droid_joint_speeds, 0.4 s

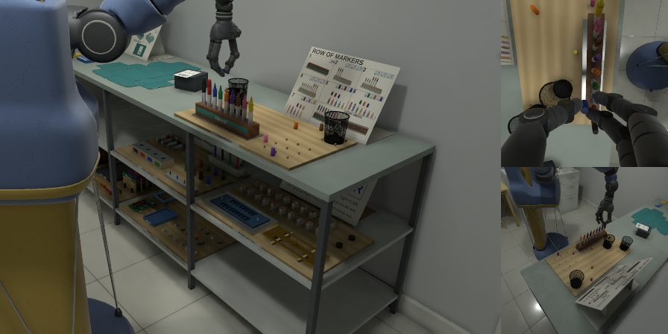R joints -3 127 -6 124 -61 24 5, 515 -587 1016, 0 -2 -100, -56 83 -1, 10, tips 0 -14 177, 15 24 178, -15 13 178. Torso joints 610. Base. Camera -1261 -479 1462, 90 -11 -43, -10 -99 4

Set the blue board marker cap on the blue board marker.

[-0.07, 0.00, 0.06, 0.11, 0.06, -0.07, 0.08, 1.00, 0.000, 0.000, 0.000, 0.000, 0.000, 0.000, 0.000, 0.000, 0.000, 0.000, 0.000, 0.000, 0.000]
